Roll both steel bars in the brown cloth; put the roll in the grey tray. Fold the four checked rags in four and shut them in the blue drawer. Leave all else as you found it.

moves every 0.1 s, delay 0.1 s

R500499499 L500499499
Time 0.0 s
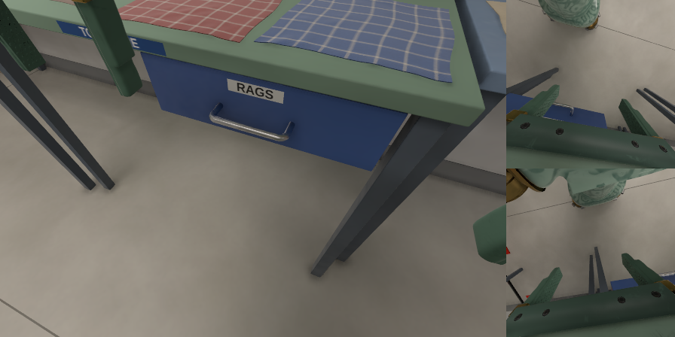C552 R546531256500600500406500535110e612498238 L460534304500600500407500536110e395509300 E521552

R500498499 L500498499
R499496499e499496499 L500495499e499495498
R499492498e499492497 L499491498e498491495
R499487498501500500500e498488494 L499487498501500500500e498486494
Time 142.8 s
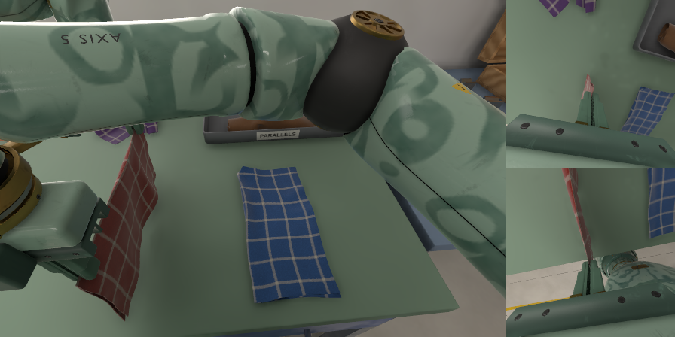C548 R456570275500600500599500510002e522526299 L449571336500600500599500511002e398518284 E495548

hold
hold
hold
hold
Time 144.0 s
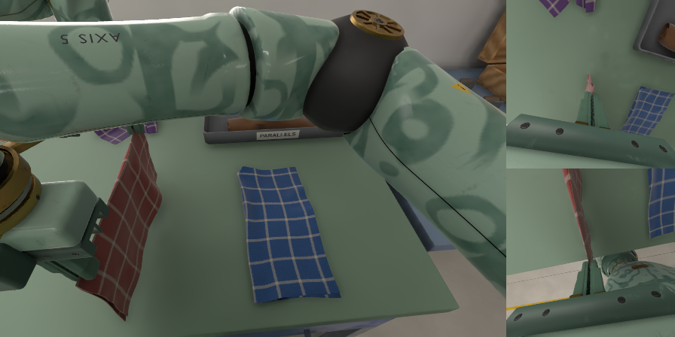C548 R456571275500600500600500510002e522526299 L449572336500600499599500511002e399518284 E495548

hold
hold
hold
hold
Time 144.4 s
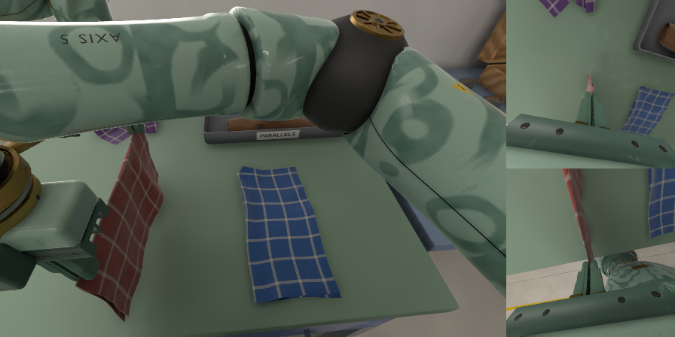C548 R456571275500600500600500510002e522526299 L449572336500600499599500511002e399518284 E495548

hold
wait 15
L501500499
R504500496 L506500496501501500500
R509501494 L511502494
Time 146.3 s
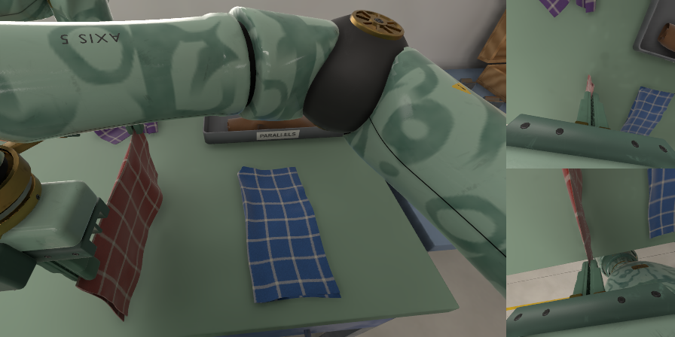C548 R456571275500600500600500510002e522526299 L449572336500600499599500511002e399518284 E495548

R515506494 L517506495500501500500
R519510496 L521511497500501500500
R520514499e514516510 L522514500
R520516501e515517510 L521516501
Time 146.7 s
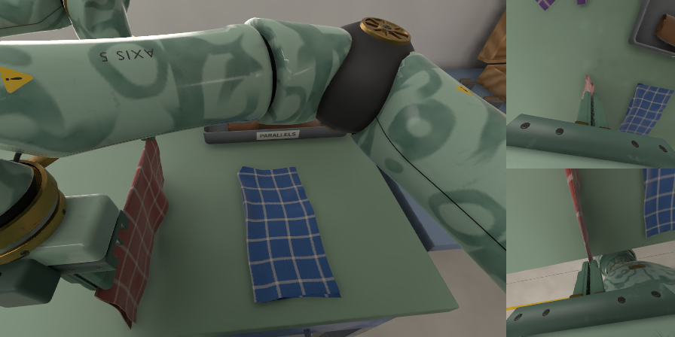C548 R461573273500600500600500510002e526528302 L456574334500600500600500509002e401519286 E495548

R519518501 L519518501
R519518501 L518518502
R519518501 L518519501
R518519501 L518519501
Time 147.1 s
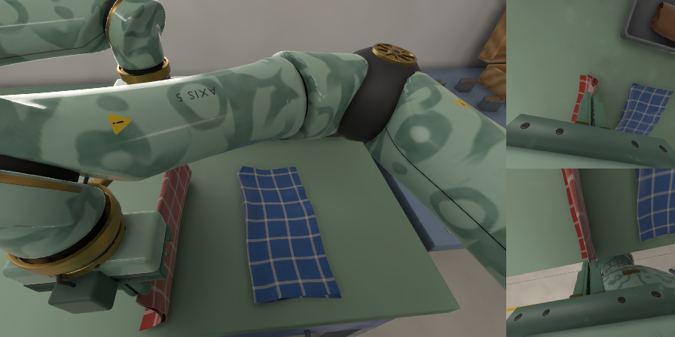C548 R470580273500600500600500510002e532535306 L464582334500600500600500509002e406523290 E495548

R517519501 L518519502
R518519502 L518519502
R518519502 L518519501
R517519501 L517519501
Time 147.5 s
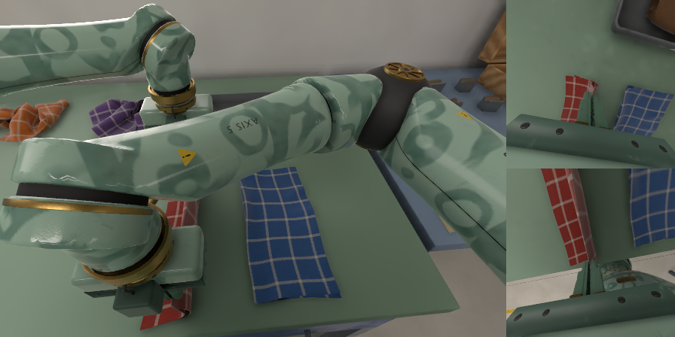C548 R477589274500600500600500510002e539540308 L472590335500600500600500509002e412528294 E495548

R515516501 L515516501
R513514501 L513513501
R511511500 L511511501
R510510500 L510510500
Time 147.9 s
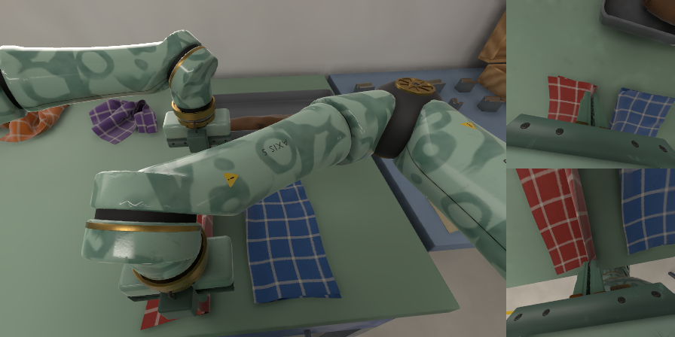C548 R484596275500600500600500510002e546545310 L478597336500600500600500509002e418533297 E495548

R510509500 L509509501
R509509500 L509509501
R509509501 L509509500
R509509501 L509508500
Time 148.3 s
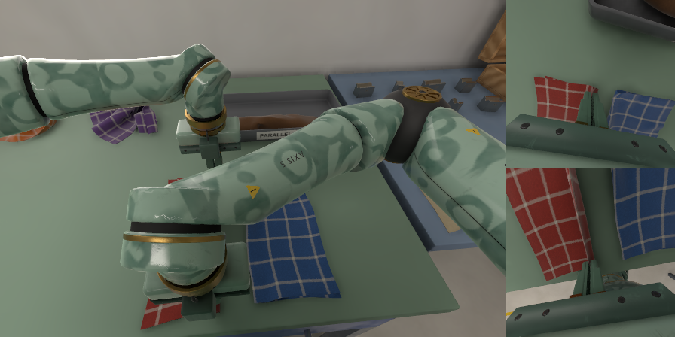C548 R488601275500600500600500510002e550548310 L482602336500600500600500509002e422536298 E495548

R508507500 L508506500
R506504500 L505504500
L502502500
R500502500
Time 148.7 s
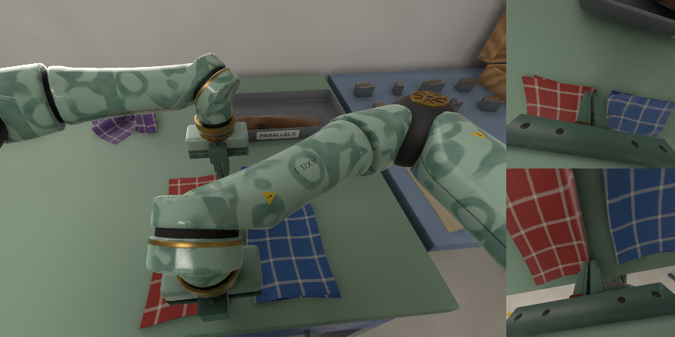C548 R491603275500600499600500510002e553550311 L485605336500600500600500509002e424537299 E495548

hold
hold
R502499500501500500511 L503499500500500500511
R504499500 L505498501
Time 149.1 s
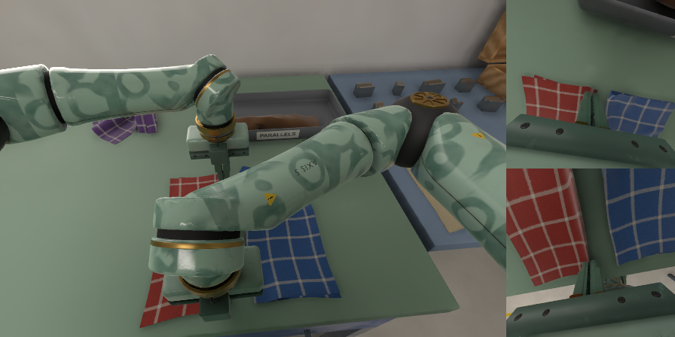C548 R491604275500600500600500510002e553550311 L486605336500600500600500509002e425538299 E495548

R506498500 L506497500
R506498500 L505497500
R506498500 L505498500
R505498500 L505498500
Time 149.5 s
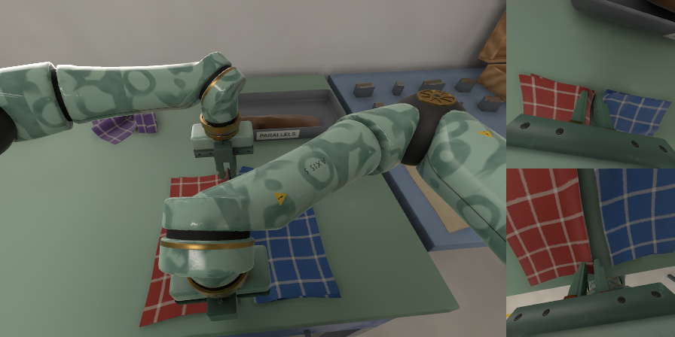C548 R494603275500600500600500510013e555549311 L488604337500600500600500509013e427537299 E495548

L504498499
hold
hold
hold
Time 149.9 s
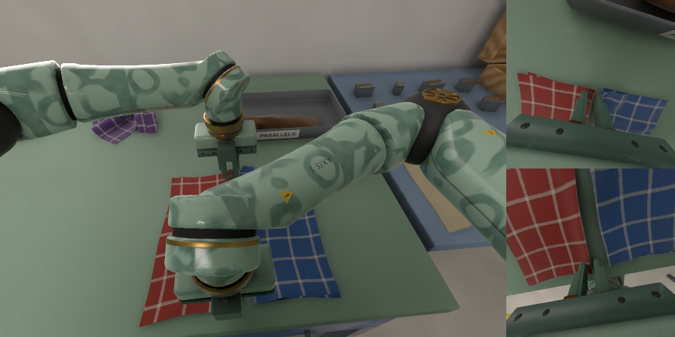C548 R495603276500600500600500510013e556549311 L489604337500600500600500509013e428537300 E495548

hold
hold
R502494500 L501494500
R503487500 L502487500
R506481501499501501500 L501481498
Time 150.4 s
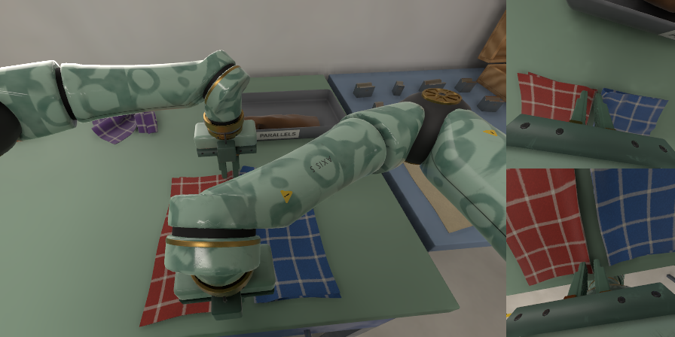C548 R495602276500600500600500510013e557548311 L489603337500600500600500509013e428537299 E495548

R510479504499500501500 L497478496500501501500
R518480510500494500500 L488478494500506501500
R527482515500487499500 L480481490500511500500
R533484519500484499500 L473484487500514500500
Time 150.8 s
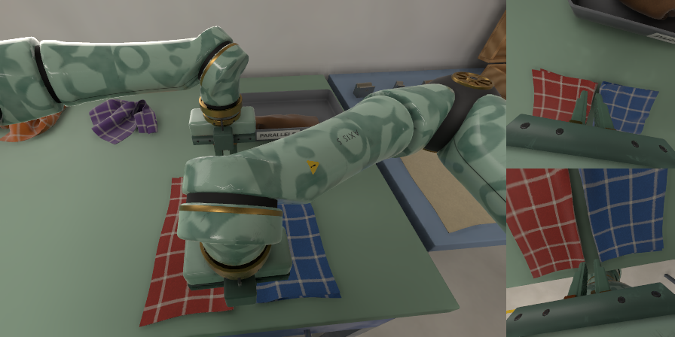C548 R500594278499600500599501513013e563543312 L487595336499600500600501505013e426531299 E495548

R536485521500484500500 L470484485500515500500
R538485522500484500500 L468485485499515500500
R538485523500483499500 L468485485499515501500
R538486523500483499500 L468485484499515501500
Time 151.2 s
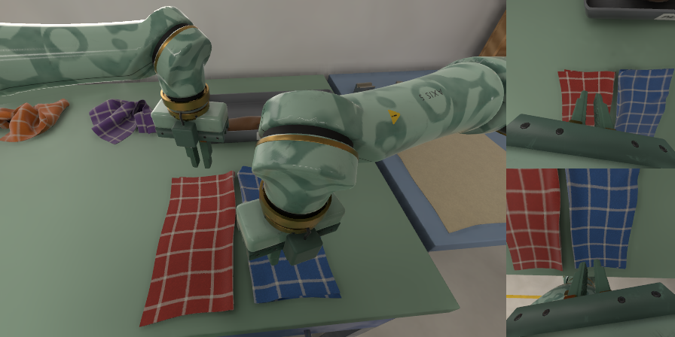C548 R514587286499600500593501536013e583536309 L475588330500600501599500484013e412526294 E495548

R539486523500484499500 L468484484499515500500
R539486522500484499500 L467484485500516500500
R538485522500484499500 L467484485500516500500
R538485523500483499500 L467485484499515501500
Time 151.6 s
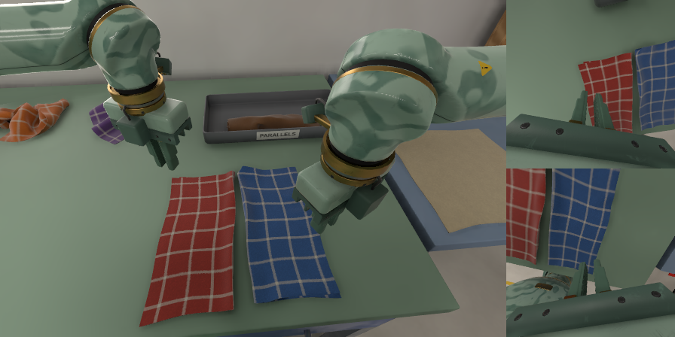C548 R531581296499600499582501557013e602529300 L461581324500600501593500462013e399521286 E495548

R539486523500483499500 L467485484499515501500
R539486523500484499500 L468485485499515500500
R538486522500485499500 L469485485499515500500
R530488517500487499500 L475488488500512501500
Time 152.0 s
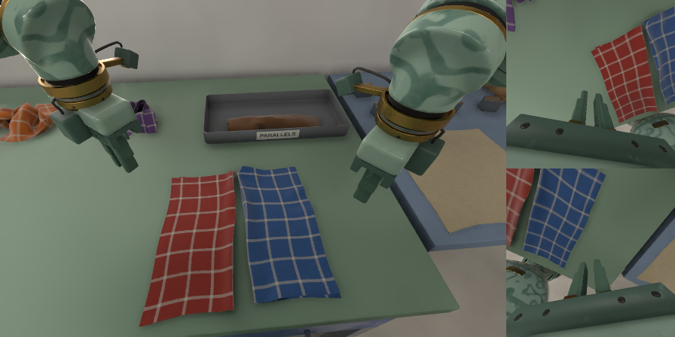C548 R547575306499600499565501576013e616525288 L448575318500600501582500443013e388517275 E495548

R521492512500491499500 L482492492500508501500
R511496507 L490496496
R504499503501499499500 L497498498499502500500
hold
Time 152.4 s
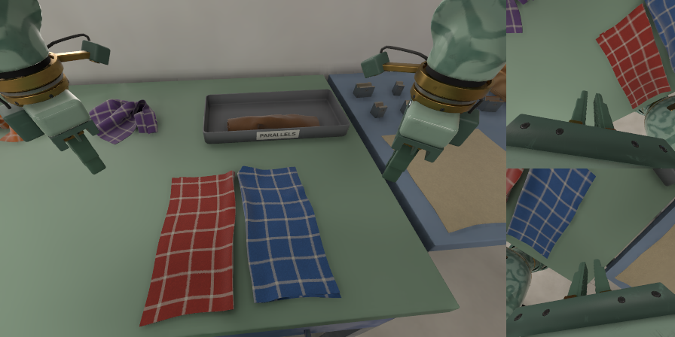C548 R556572311499600499554502584013e621524283 L440571314500600501574501433013e383516268 E495548

hold
hold
B495500500
B486499500
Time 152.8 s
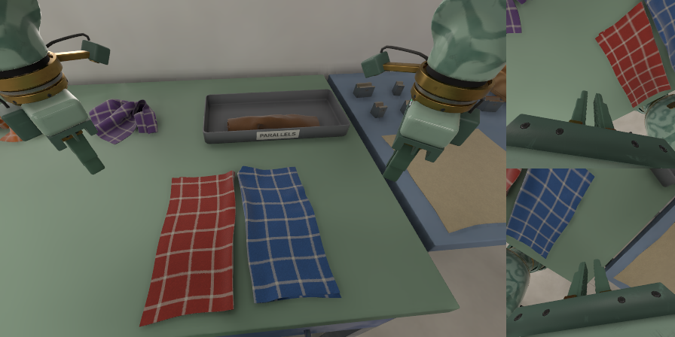C548 R556572311500600500554500584013e621524283 L440571314500600500573500432013e383516268 E495548

B477498500
B468498500
B458498500
B450497500
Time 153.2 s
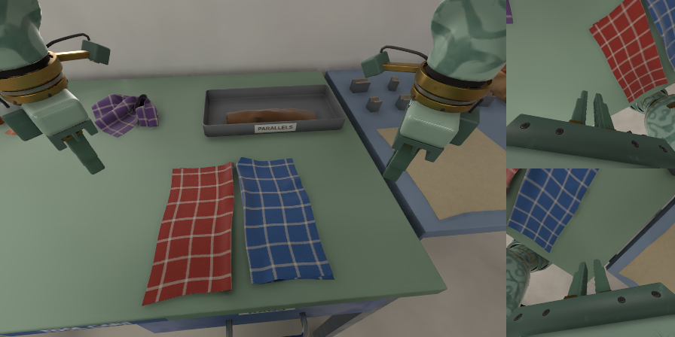C548 R556572311500600500554501584013e621524282 L440571314500600500573500432013e383516268 E495548

B444497499
B439497499
R500499499 B434496500
B431495500
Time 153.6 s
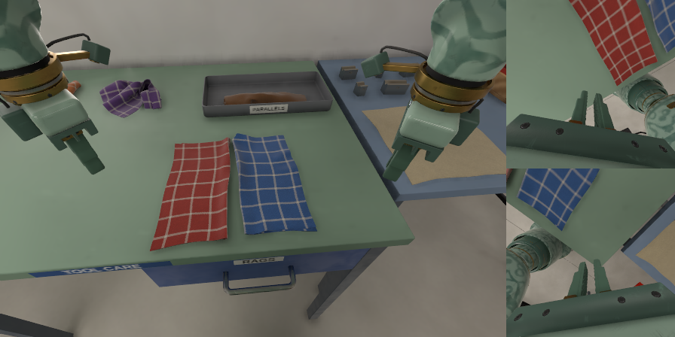C548 R556572311500600500554500584013e621524283 L440571314500600500573500432013e383516268 E495548

B430496499
B430496499
B432496500
B435496500
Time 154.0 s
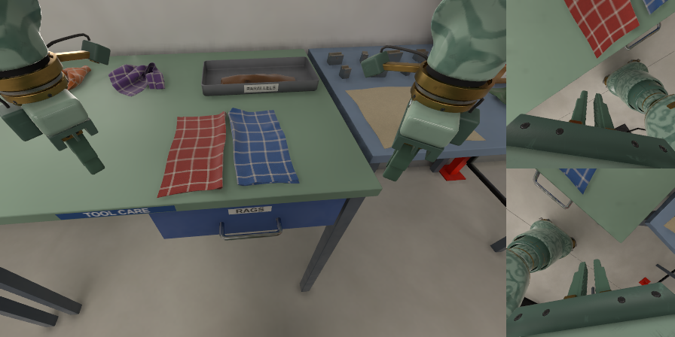C548 R556572311500600500554500584013e621524283 L440571314500600500573500432013e383516269 E495548

B439496500
B445497500
B452497500
B460498499
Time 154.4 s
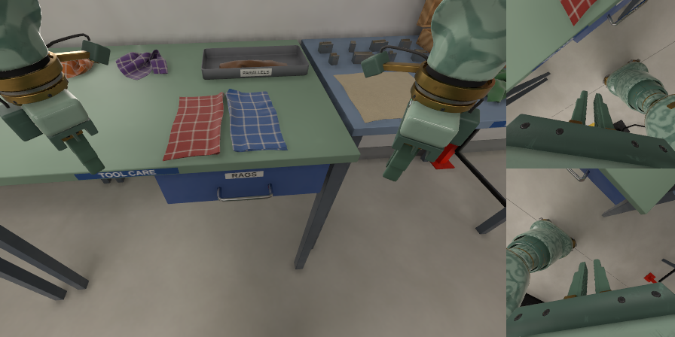C548 R556572311500600500554500584013e621524283 L440571314500600500573500432013e383516269 E495548

B469498500
B478499500
B488499500
hold
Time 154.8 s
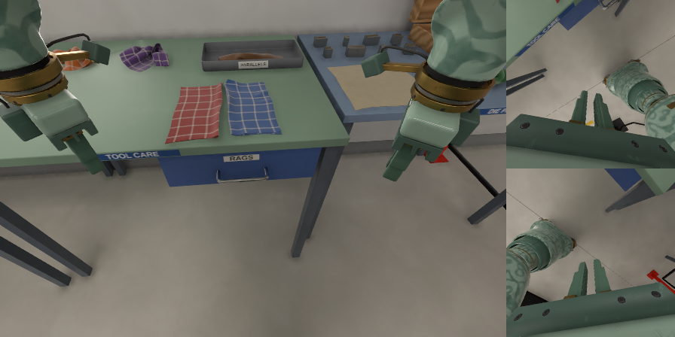C548 R556572311500600500554500584013e621524283 L440571314500600500573500432013e383516269 E495548

hold
hold
hold
L500499499
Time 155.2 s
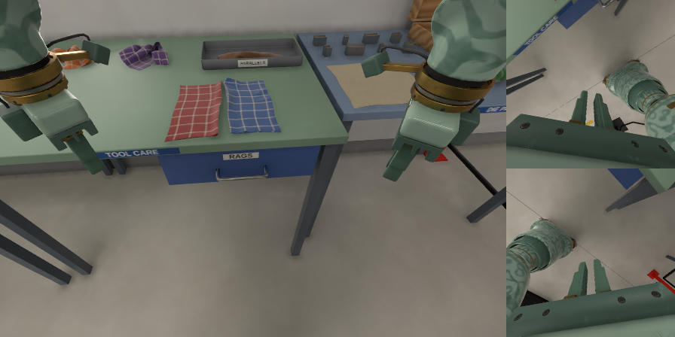C548 R556572311500600500554500584013e621524282 L440571314500600500573500432013e383516268 E495548

hold
hold
hold
hold
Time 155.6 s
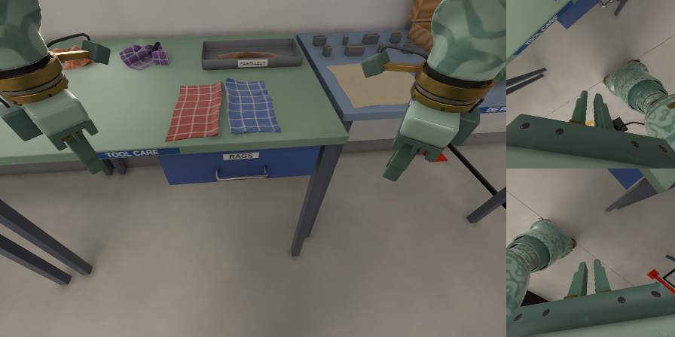C548 R556572311500600500554500584013e621524283 L440571314500600500573500432013e383516268 E495548

E505498
E515494
E523491
E520492
hold
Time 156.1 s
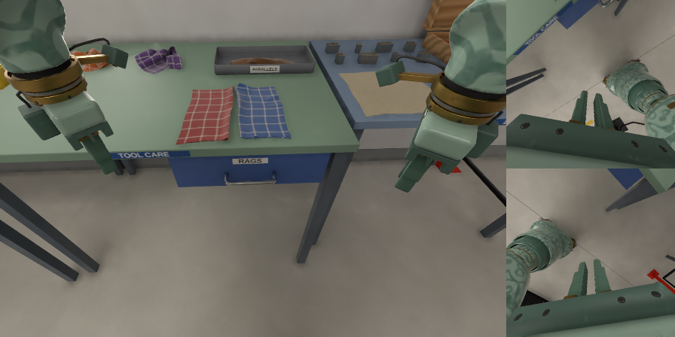C546 R561572308500600500559500581013e624524275 L445572317500600500569500428013e385517275 E498547

hold
hold
hold
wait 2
R493505504503497499519
